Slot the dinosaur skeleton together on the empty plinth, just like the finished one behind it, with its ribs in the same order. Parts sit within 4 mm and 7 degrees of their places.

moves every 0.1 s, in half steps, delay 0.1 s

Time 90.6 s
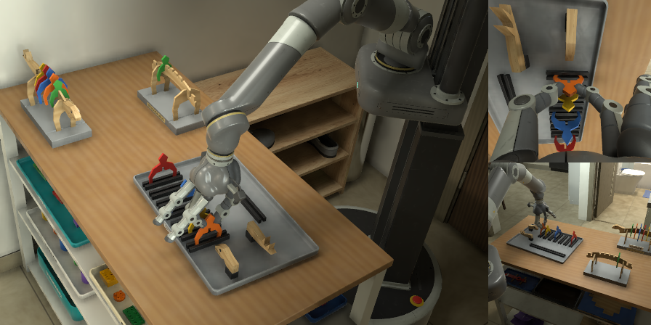C538 R500758524494600496414493449016t500479675i530619662m500518677r470619662e566642588

R500496500i500493505r500492506
R500478500i500494504r500492505
R501454502i500497502r500492505
R499426504i500497502r500492505
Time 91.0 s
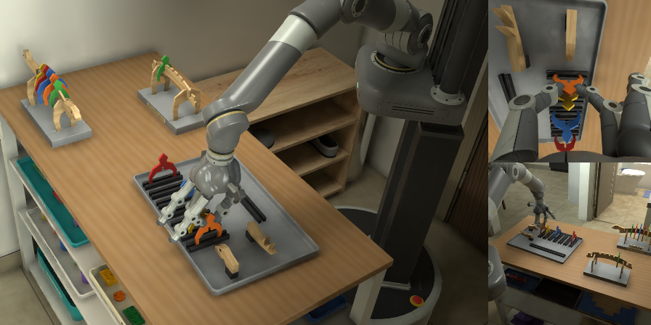C538 R500756524494600496414493449016t500479675i530609669m500518677r470610669e566641588

R498410513i500497502r500492505
R490416536
R484432563i500499500
R479446588
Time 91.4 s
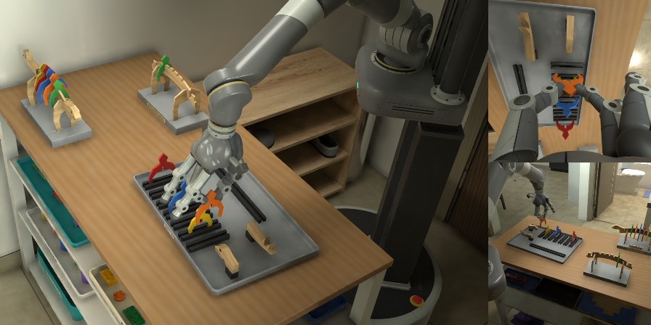C538 R499739527494600496415492449016t500479675i530606672m500518677r470601674e569631593

R475458604i500499500
R473470611501498498500i500496502
R473480611i500494503
R473486611502498499500
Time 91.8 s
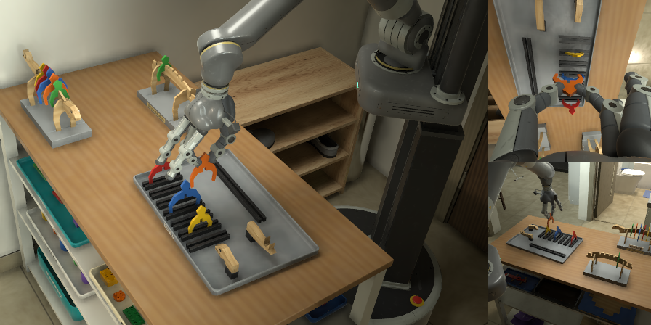C538 R494729549494600496415493448016t500479675i530604672m500518677r470599675e570620606

R474490613i500495502
R472490615500498500500
R470490616499498498500i500496502
R472490613501498498500
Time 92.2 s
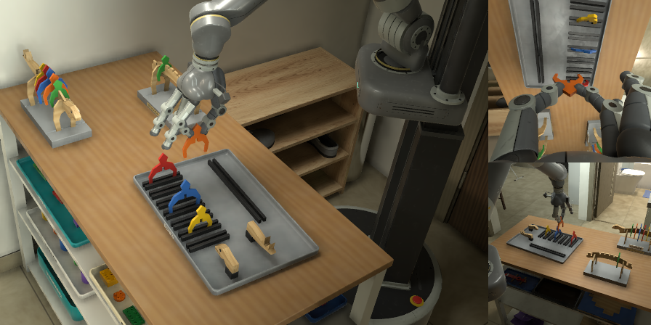C538 R488726574494600496416493447016t500479675i530597675m500518677r470599675e570613619

R474492613502498499500
R474490613502498499500
R474490613
R472490613502498499500
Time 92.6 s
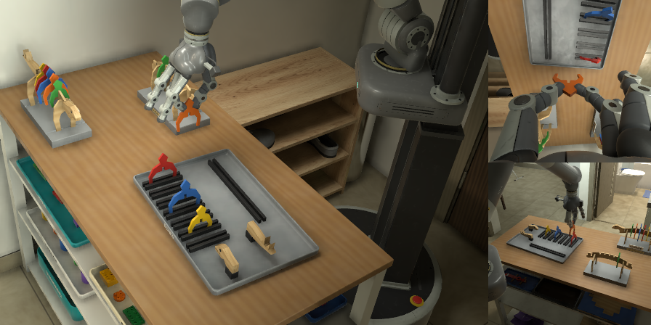C538 R482724599495600496417494445016t500479675i530595676m500518677r470599675e569610630

R472490613
R472490613e490502536
R472490615500498500500e488504537
R472492613
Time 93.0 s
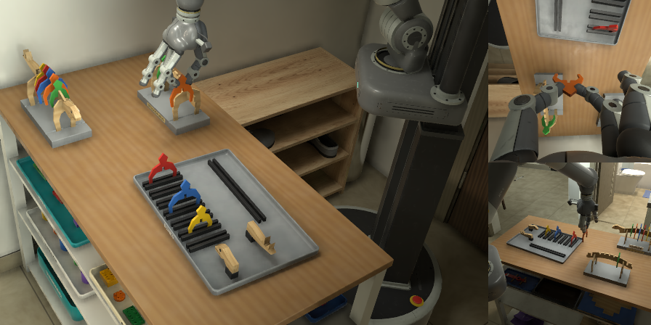C538 R475722624495600497417494444016t500479675i530595676m500518677r470599675e567610639

R472492613
R472490615502498499500
R474492613
R476504606
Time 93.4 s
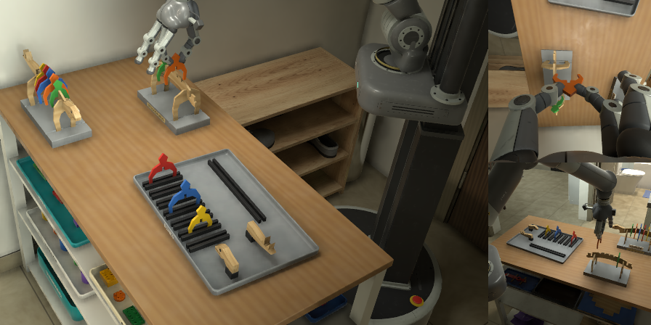C538 R469720649495600497418494443016t500479675i530595676m500518677r470599675e563612649

R478518594
R482538566
R489552539500498500500
R494544516
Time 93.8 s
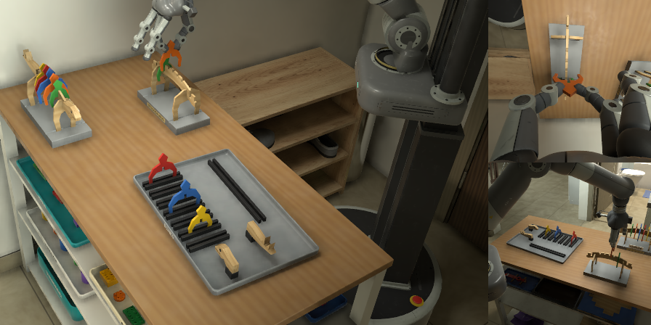C538 R465724669496600497418495443016t500479675i530595676m500518677r470599675e558618657

R499528504
R502514499
R502510499
hold
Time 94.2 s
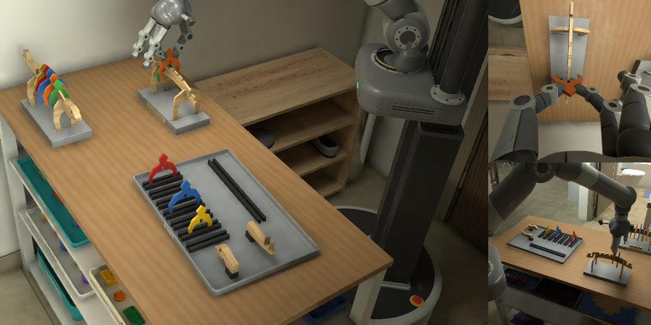C538 R464731672496600497419495442016t500479675i530595676m500518677r470599675e555621659

hold
hold
R502502499501502502500
R502504499499502502500
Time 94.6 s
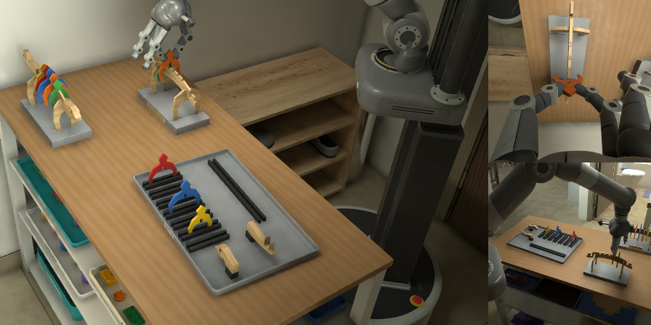C538 R464732672496600497419495442016t500479675i530595676m500518677r470599675e555621659

R502506499
R500510500
R499512498
R500512500
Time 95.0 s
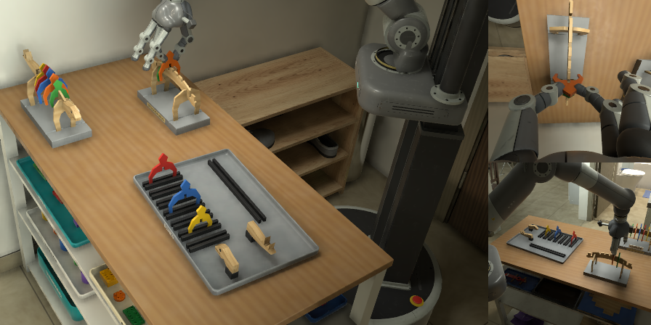C538 R464733672495600496418493443016t500479675i530595676m500518677r470599675e555621659

R500514500
R500514500
R500514500
R500512500501500502500
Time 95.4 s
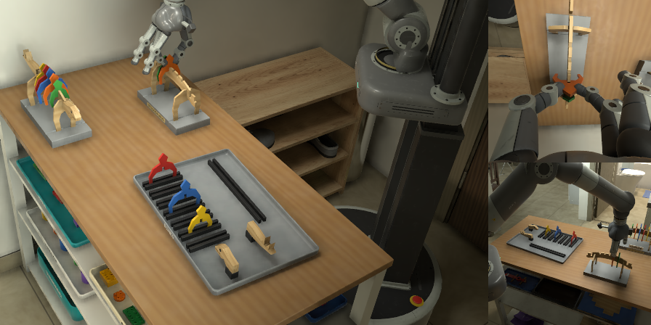C538 R464736671495600496418494443016t500479675i530595676m500518677r470599675e554622659

R500510500
R500506500
hold
R500504500
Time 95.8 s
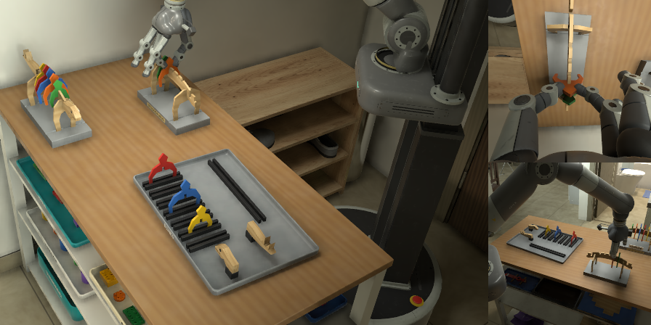C538 R464738671494600496418493443016t500479675i530595676m500518678r470599675e554622659

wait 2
Rt500507498m500490497
R500502500t500501500m500499500
Rt500498500m500501500
Rt500497500m500502500
Rt500496500m500503500
Rt500494500i500508496m500506500r500507496
Rt500493500i500517491m500506500r500514491
R500496500t500495500i500517490r500519487
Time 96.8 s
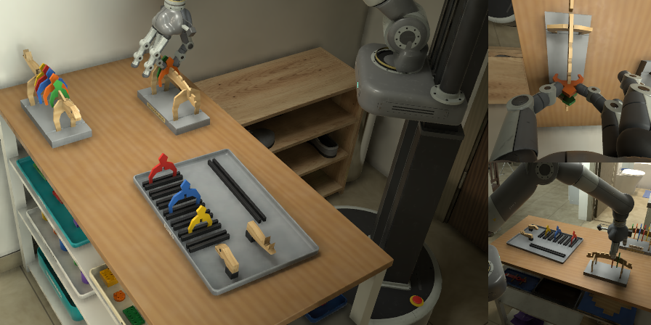C538 R464739671494600496418493443024t500475675i530596676m500522678r470600674e554622659

R500478500t500498500i500515490r500517487
R502456499i500511492r500512490
R503432491i500512491r500508494
R503420476t500499500i500508493m500502500
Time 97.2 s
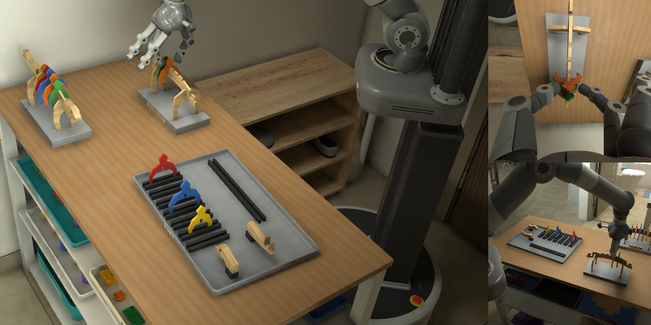C538 R464734671494600496418493443033t500471675i530616664m500526678r470620661e555620659

R506432450
R513458425499502498500i500504496
R516488401i500503497
R519508390500502500500r500501499
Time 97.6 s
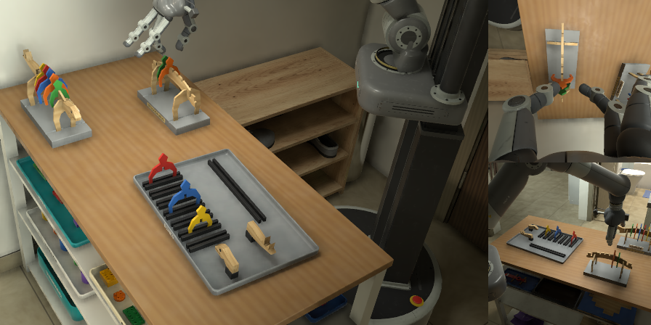C538 R466720661494600496418493443035t500470675i530620661m500528678r470624658e561614654

R520518385500502500500
R519518383i500503497
R519518383500502500500
R519518383500502500500i500503497
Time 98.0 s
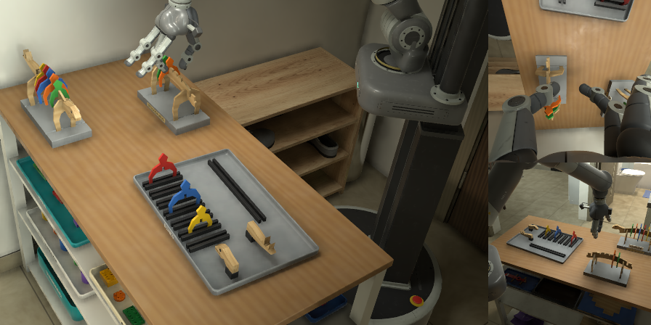C538 R470723636494600496417493444035t500470675i530619662m500528678r470623658e563612644

R519518383i500503497
R520518385500502500500i500506495e502510445
R520518385i500507494e502512443
R519516383498502501500i500508493e501514448
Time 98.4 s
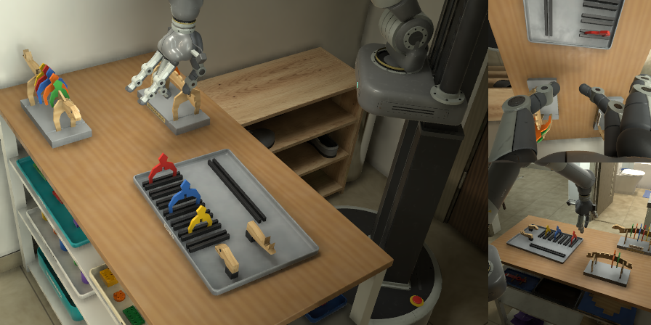C538 R474727610494600497416493446035t500470675i530618663m500528678r470623658e564613633

R518516386i500503497
R520518385500502500500
R520518385500502500500
R519518383498502501500
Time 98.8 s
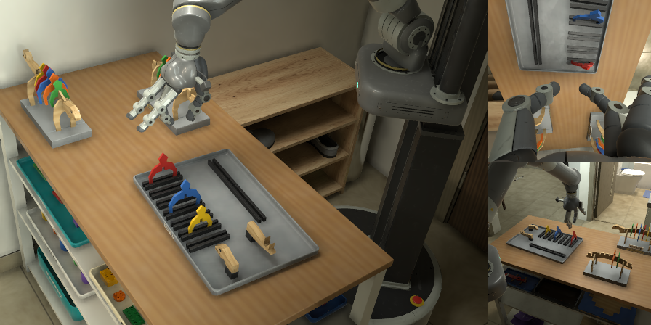C538 R478731585494600497415493447035t500470675i530624657m500528678r470623658e564617621

R518518386498502501500
R517520392
R516530414
R511540440
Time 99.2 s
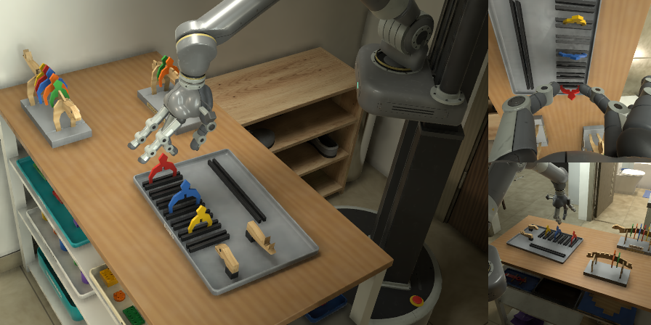C538 R482735560494600497415493448035t500470675i530624657m500528678r470623658e563625608

R505536469
R500526487
R501514498
R500508500
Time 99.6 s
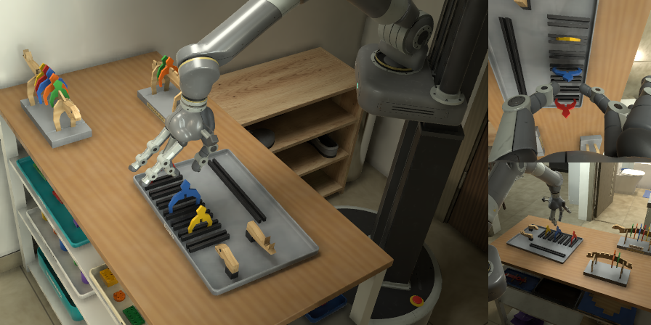C538 R484742551494600497415493448035t500470675i530624657m500528678r470623658e562630603

hold
hold
hold
R502514501500502500500
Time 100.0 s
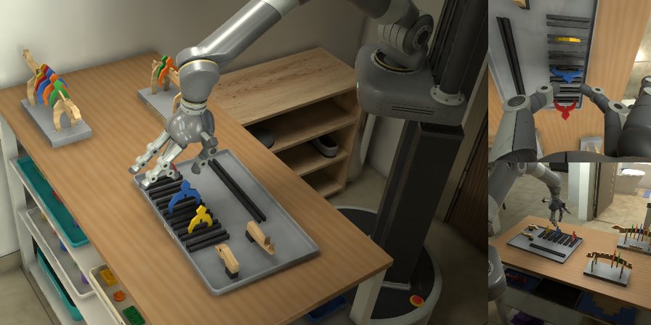C538 R484743551494600496415493448035t500470675i530624657m500528678r470623658e561631603

R502528501
R502538499
R500540500
R501534502
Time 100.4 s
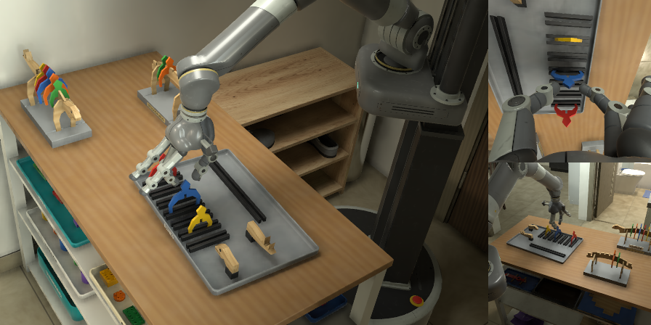C538 R484750551494600497414493449035t500470675i530624657m500528678r470623658e560633602

R500524500t500503500m500496500
R500514500t500504500m500495500
R500508500
Rt500504500m500495500
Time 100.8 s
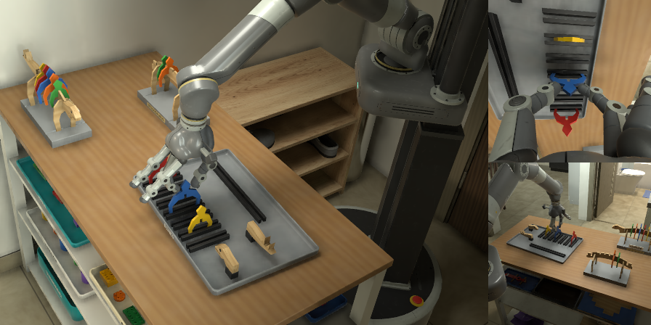C538 R484755551494600497414493449030t500472675i530624657m500525678r470623658e559636601

Rt500504500m500495500
hold
Rt500504500m500495500
Rt500501500m500496499r500501499
Rt500506498i500495504m500488496r500498501
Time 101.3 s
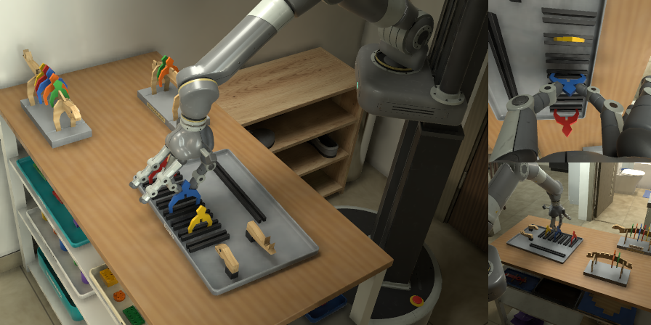C538 R484755551494600497414493449021t500476676i530624657m500520678r470623658e559636601

Rt500511496i500493506m500481492r500495505
Rt500513495i500492506m500480491r500492507
Rt500514495i500492506m500480492r500492506
Ri500492506r500492506
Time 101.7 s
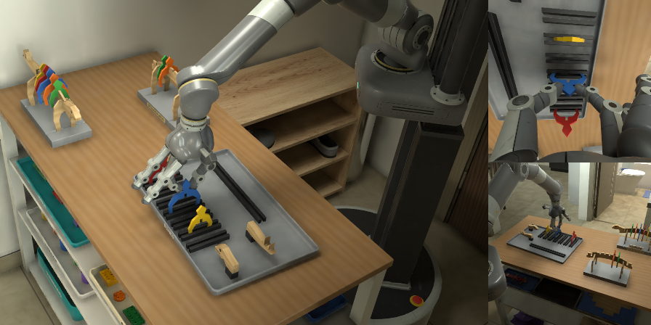C538 R484755551494600497414493449018t500477675i530617663m500518677r470616664e559636601

R501496502i500492505r500493505
R501478502i500492505r500494504
R499458504i500492505m500480492r500497502
R497436518i500492505r500498501
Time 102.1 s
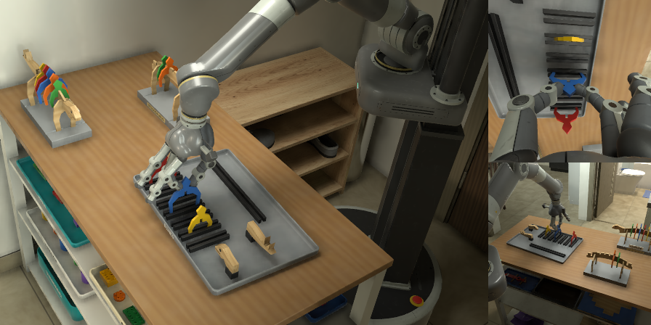C538 R484752551494600496414493449017t500477675i530608669m500518677r470608670e559635602

R495424539i500492505r500498501
R492422563i500491504r500498501
R488428583500498500500r500497502
R487442596i500495502r500496502
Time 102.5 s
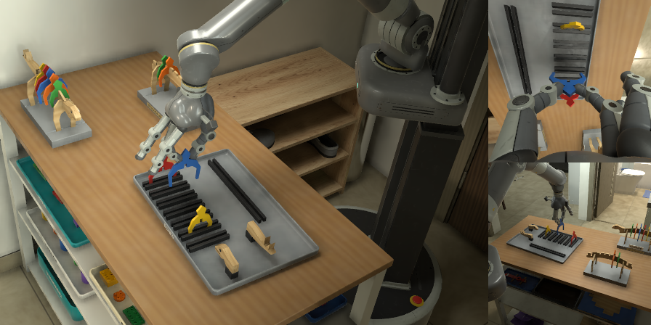C538 R482736561493600496414492449017t500477675i530597675m500518677r470605672e563625608

R485454603501498498500
R485470609501498498500
R484480612501498498500r500498501
R484484613r500497501
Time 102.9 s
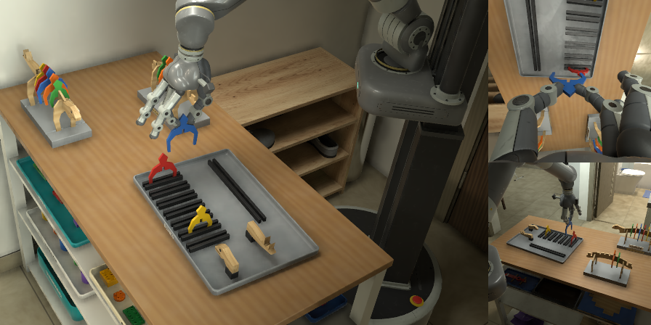C538 R479727584494600496415493447017t500477675i530594676m500518677r470601674e565616621

R484484612502498499500
R484484613r500497501
R482482614500498500500r500496501
R484484613499498498500
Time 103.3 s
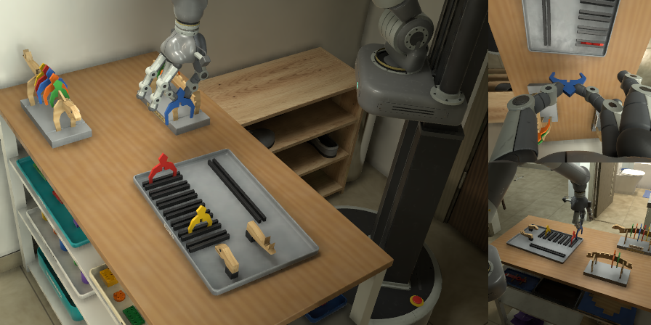C538 R476723609494600496416493446017t500477675i530594676m500518677r470598675e566612632

R484484613501498498500
R484484612502498499500
R484484612
R484484613500498500500e494502535
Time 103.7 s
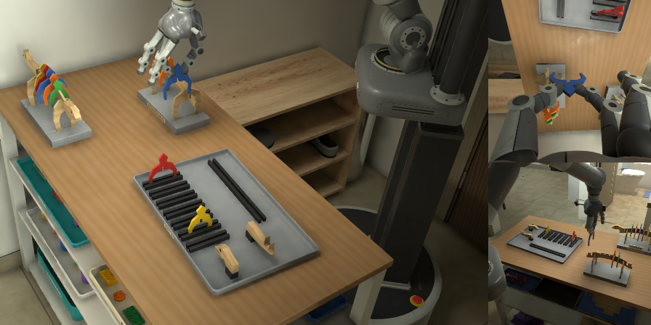C538 R472720634495600496417494444017t500477675i530594676m500518677r470595676e566611642

R484488613
R486506605502498499500
R486524592
R489544568
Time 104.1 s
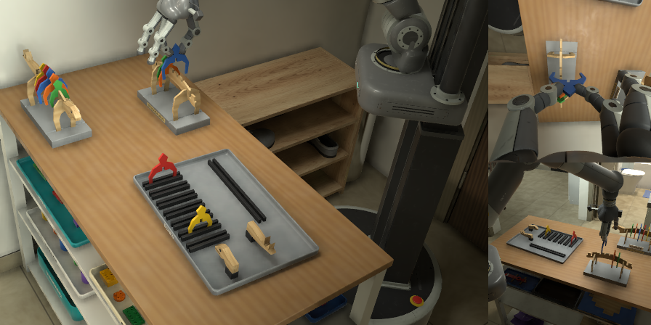C538 R469719658495600497418494443017t500477675i530594676m500518677r470595676e564612651

R494554542
R498544520
R499528504
R500516500
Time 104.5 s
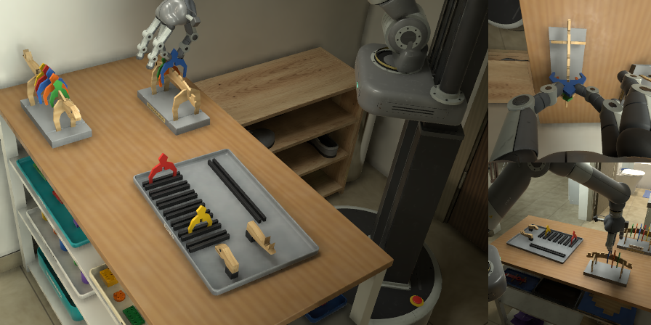C538 R467729666496600497418494443017t500477675i530594676m500518677r470595676e559617656

R500508500
hold
hold
hold
R501502498500498500500
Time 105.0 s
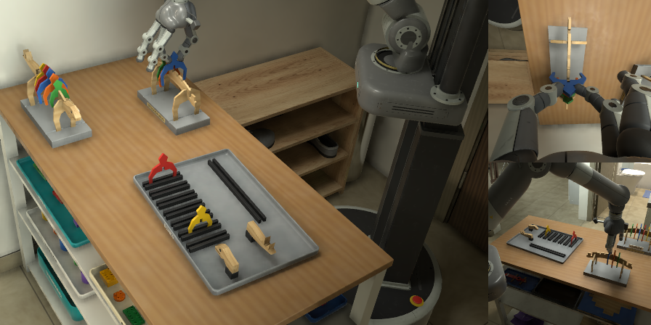C538 R467731666495600497418494443017t500477675i530594676m500518677r470595676e558617656

R501506498
R501508498
R502510499
R500510500
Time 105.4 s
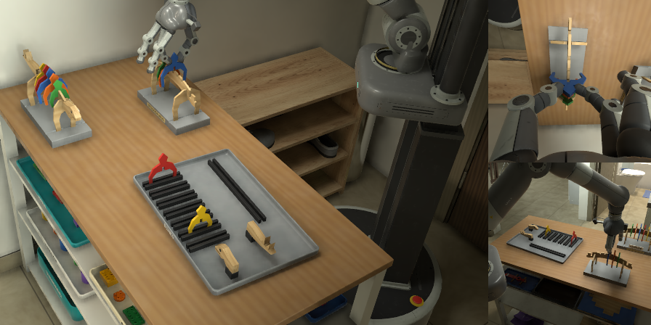C538 R468732666495600497418494442017t500477675i530594676m500518677r470595676e558618656

R500512500
R500514500
R500514500
R500512500
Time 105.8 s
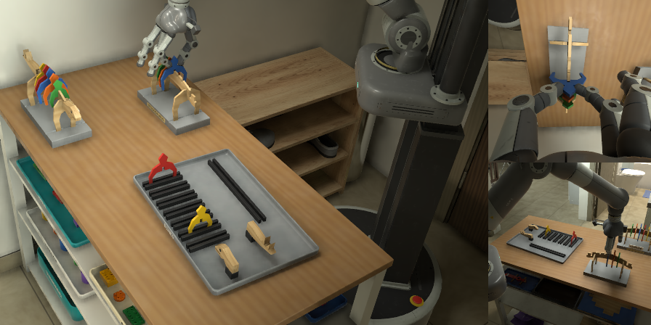C538 R468735666495600497418494442017t500477675i530594676m500518677r470595676e557618656

R500512500
R500510500
R501508502
hold
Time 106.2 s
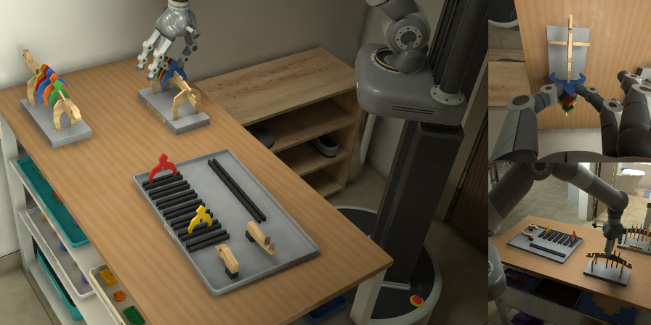C538 R468737666495600497418495442017t500477675i530594676m500518677r470595676e556620656

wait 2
R500500500t500510497m500485495
Rt500503499m500495498
R500498500t500499500m500501500
Rt500498500m500502500
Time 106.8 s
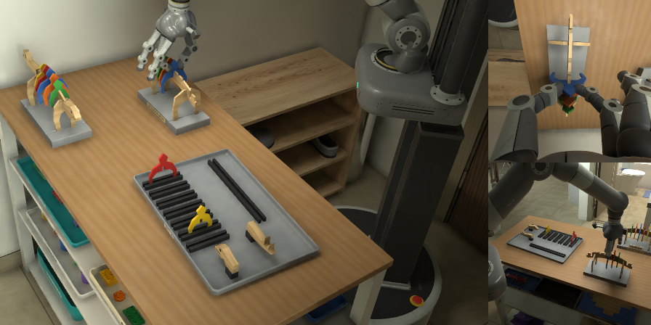C538 R468738666495600497418494442019t500477675i530594676m500519678r470595676e556620656

Rt500496500m500503500
Rt500496500m500503500
Rt500495500i500514493m500506500r500513493
R500496500t500497500i500517491r500520489
R500480500i500517490m500504500
